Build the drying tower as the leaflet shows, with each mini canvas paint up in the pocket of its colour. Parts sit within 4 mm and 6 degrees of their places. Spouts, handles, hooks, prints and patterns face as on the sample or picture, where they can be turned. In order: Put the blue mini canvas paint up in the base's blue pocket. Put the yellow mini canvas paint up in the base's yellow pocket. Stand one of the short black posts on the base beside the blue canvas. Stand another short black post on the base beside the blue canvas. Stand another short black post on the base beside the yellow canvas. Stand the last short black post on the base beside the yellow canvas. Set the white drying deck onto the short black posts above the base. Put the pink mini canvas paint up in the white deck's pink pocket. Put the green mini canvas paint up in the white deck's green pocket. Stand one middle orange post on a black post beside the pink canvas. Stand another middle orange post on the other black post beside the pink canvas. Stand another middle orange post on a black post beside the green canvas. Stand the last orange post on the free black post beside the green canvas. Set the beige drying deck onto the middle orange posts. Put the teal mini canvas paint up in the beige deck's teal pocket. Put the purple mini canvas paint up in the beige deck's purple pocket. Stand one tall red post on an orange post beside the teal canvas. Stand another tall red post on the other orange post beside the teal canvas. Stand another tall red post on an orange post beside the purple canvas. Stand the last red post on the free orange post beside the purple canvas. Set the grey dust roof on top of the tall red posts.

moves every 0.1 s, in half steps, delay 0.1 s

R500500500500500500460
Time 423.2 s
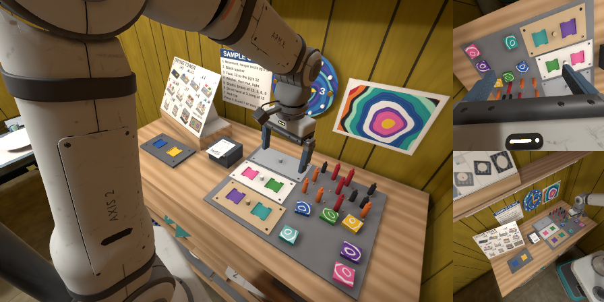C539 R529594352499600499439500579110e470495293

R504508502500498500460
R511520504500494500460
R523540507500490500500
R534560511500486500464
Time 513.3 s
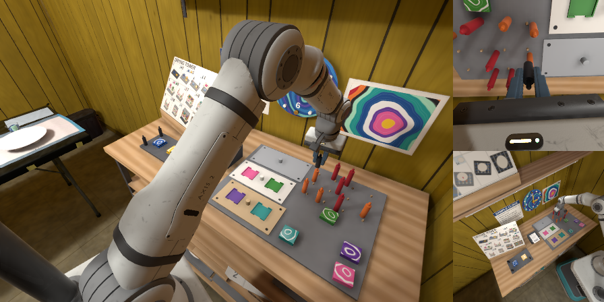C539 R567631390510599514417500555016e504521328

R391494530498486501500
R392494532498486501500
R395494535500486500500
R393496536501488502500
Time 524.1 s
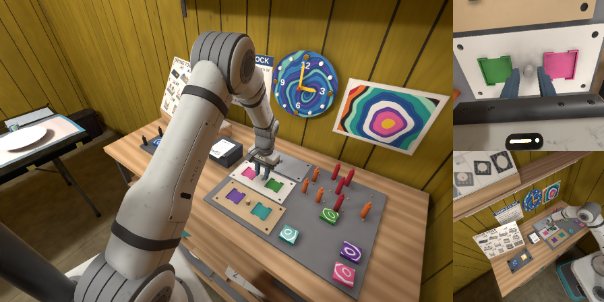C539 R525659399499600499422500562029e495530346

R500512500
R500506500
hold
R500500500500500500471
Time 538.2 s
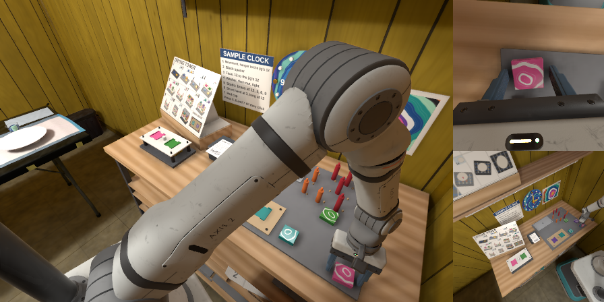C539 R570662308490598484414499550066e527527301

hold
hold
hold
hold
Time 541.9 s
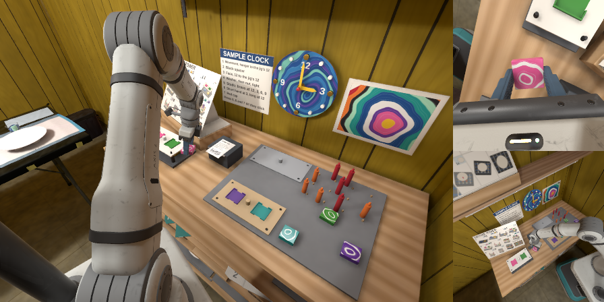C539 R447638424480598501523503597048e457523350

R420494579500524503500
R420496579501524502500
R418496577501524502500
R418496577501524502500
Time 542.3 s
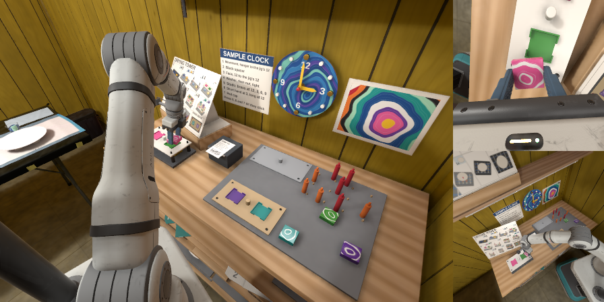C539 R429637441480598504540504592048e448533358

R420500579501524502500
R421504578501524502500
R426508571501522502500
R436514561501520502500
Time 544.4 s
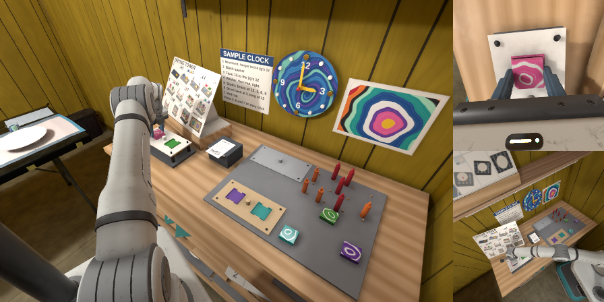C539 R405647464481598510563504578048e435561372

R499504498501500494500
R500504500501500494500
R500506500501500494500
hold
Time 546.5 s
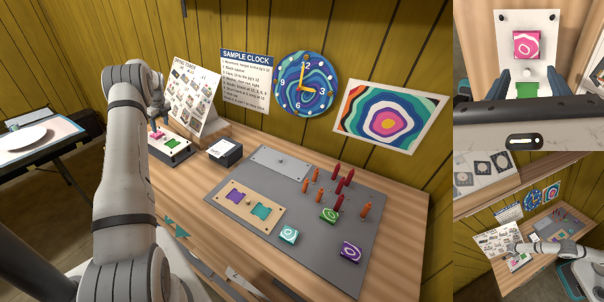C539 R419633455486599509553500585061e441543364

R592488440498478497500
R591492441498478497500
R591496441498476497500
R591500441498476497500
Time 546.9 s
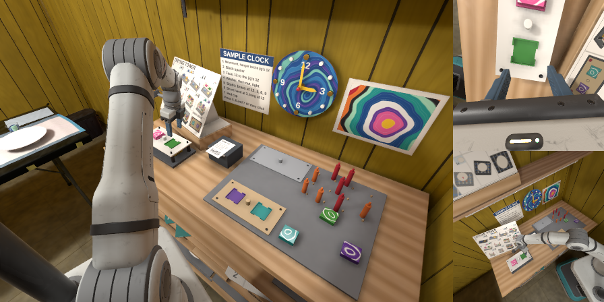C539 R438632443486599506538500593061e451531357

R592500440499478496500
R592500440499478496500
R592502440498478497500
R591504441498478497500
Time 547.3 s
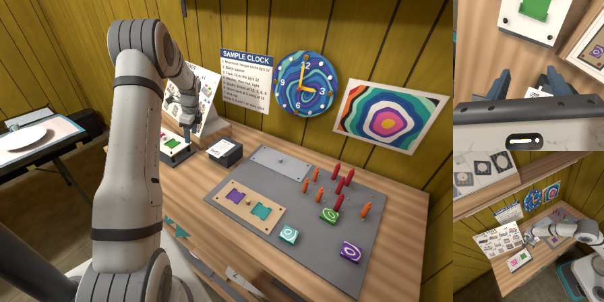C539 R458632430488599503522500598061e460523350

R591506441499478496500
R591504441499476496500
R592506440500476497500
R594506441500478497500
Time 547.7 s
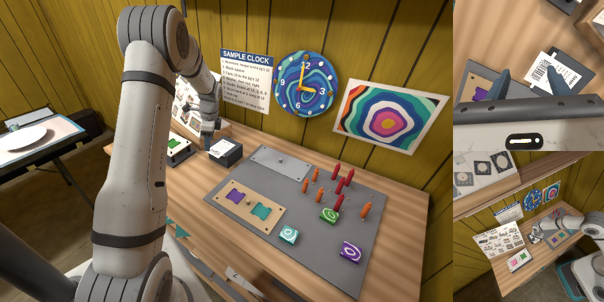C539 R478633417489599501505499600061e469518344

R592506440499478496500
R591504441499478496500
R591506441498478497500
R594506441498478497500
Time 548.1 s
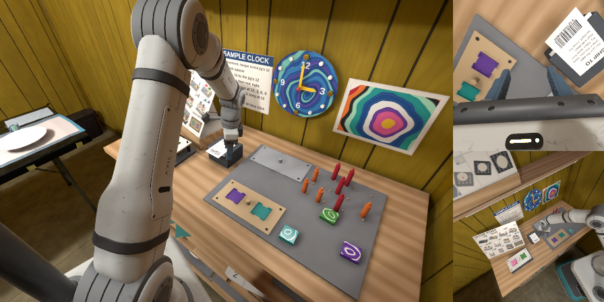C539 R497634405491600499488500599061e478516338

R592506440499478496500
R591504441502478496500
R591506441500478497500
R592506442499476496500
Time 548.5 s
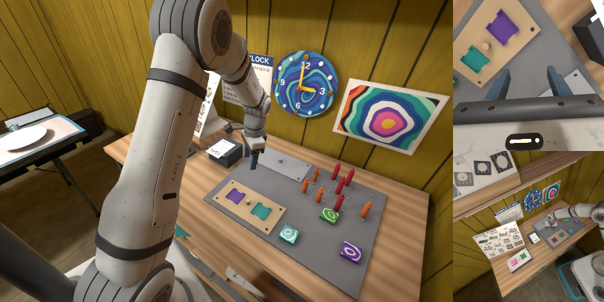C539 R517636392493600499472499596061e487515333

R594508441499476496500
R591508441500478497500
R591508441500478497500
R592510442500478497500
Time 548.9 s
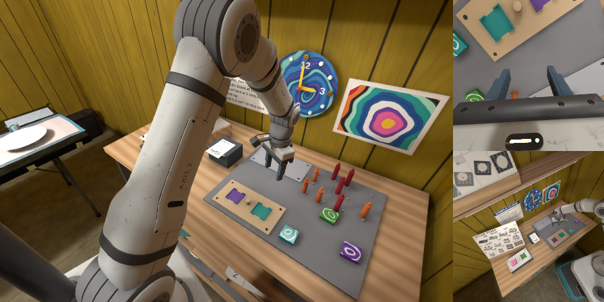C539 R537637379495600498456500590061e496516328

R592512442500478497500
R591514441502478496500
R591516441502478496500
R591518441500478497500
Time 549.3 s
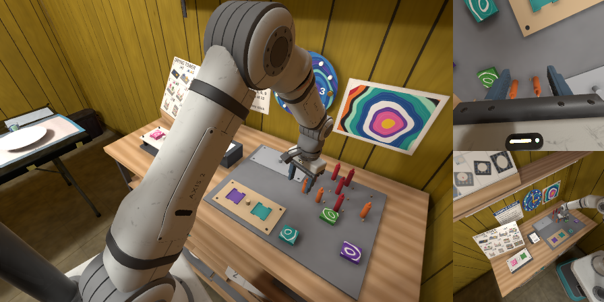C539 R557640367497600499442499581061e506519322

R585522446500478497500
R575524453500480497500
R560528460500484497500
R545530470500488497500
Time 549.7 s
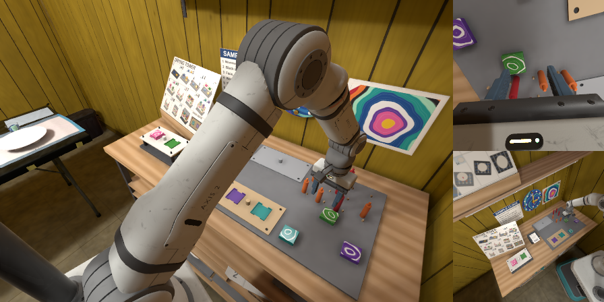C539 R573646357498600499430499572061e516525319

R529526482500490497500
R514520492
R506512498
R502506499500498500500
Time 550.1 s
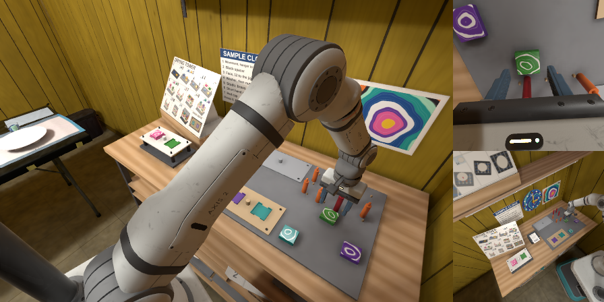C539 R577650354499600499427500568061e520528318

hold
hold
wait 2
R500514500
R498528501502500499500
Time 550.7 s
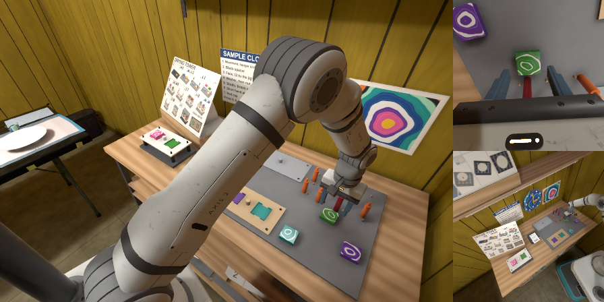C539 R577651354499600499426500568061e520529319

R498538501
R500538500
R500536500
R500528500
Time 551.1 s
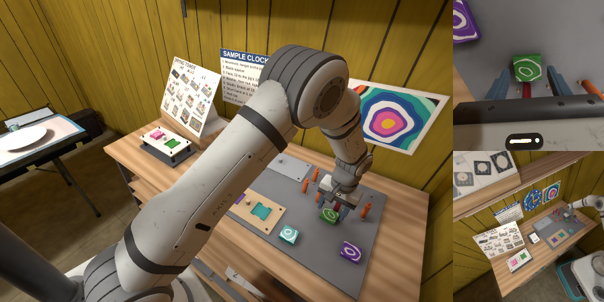C539 R577659354499600500426500568061e523533320

R500518500
R500510500
R500504500
hold
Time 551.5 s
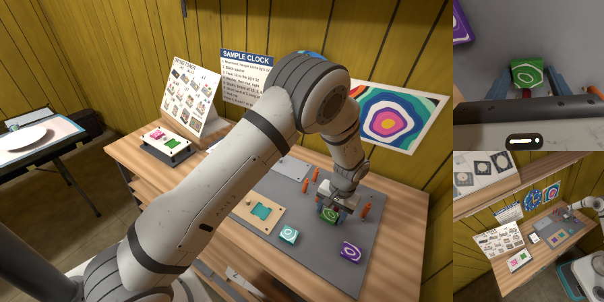C539 R577663354499600500426500568061e524534321

hold
R500500500500500500482
hold
hold
hold
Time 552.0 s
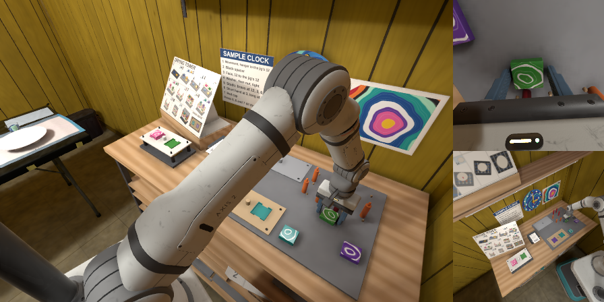C539 R577663354499600500426500568053e524535321

hold
hold
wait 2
R500482500
R494466499500502500500
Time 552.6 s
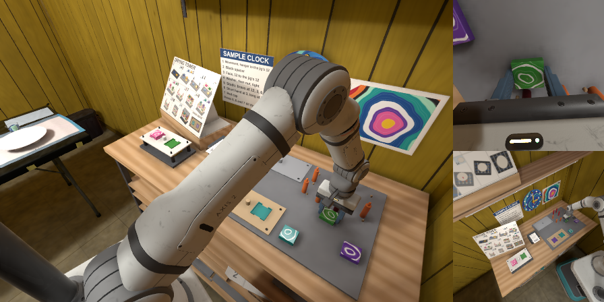C539 R577663354499600500426500568048e524534321

R468456505500508500500
R439458510500514500500
R414464517499520498500
R400472518498524501500
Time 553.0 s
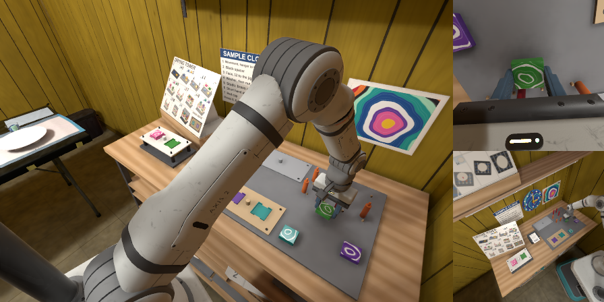C539 R568654356500600500432500573048e515525320

R394480518498526501500
R394486518498526501500
R392488519498524501500
R391490520501524502500
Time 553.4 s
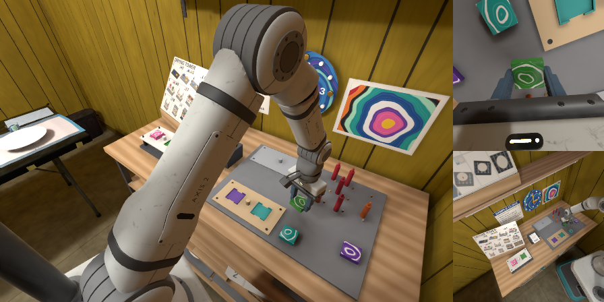C539 R546650360500600498447502585048e502516323

R392492522501526502500
R394494520500526503500
R395494525498524501500
R396492529498524501500
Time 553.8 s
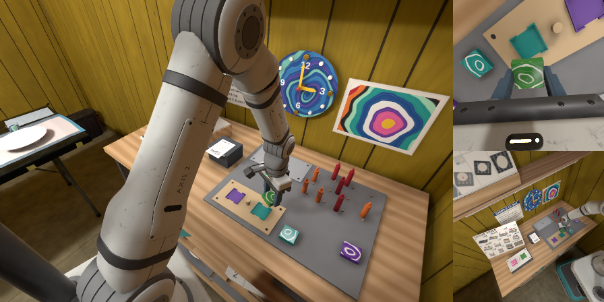C539 R523648364500600498463502593048e490511325

R395492535501526502500
R397492538501526502500
R400492544500526503500
R402494550500526503500
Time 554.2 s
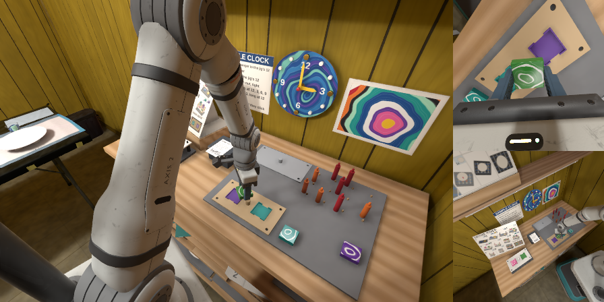C539 R501646371500600498481502598048e478509328

R405494557501526502500
R408492560501526502500
R410492564500524503500
R414492568500524503500
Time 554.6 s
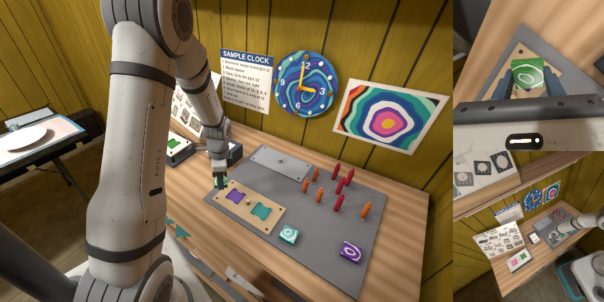C539 R481645383499600498501502600048e467510334

R420492573500526503500
R423494576500526503500
R427494581501526502500
R429492584500524500500
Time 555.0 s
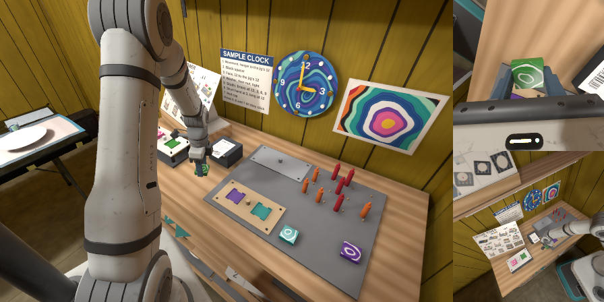C539 R463644399497600497519503598048e459515341

R432492585500524500500
R433494586501526502500
R434494588500526503500
R437494588500524503500
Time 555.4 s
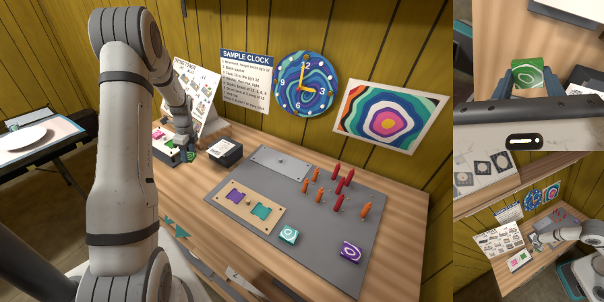C539 R449642417497600497537504593048e452523350

R436494587501524502500
R436496587501524502500
R441498580501524502500
R448502569501520502500
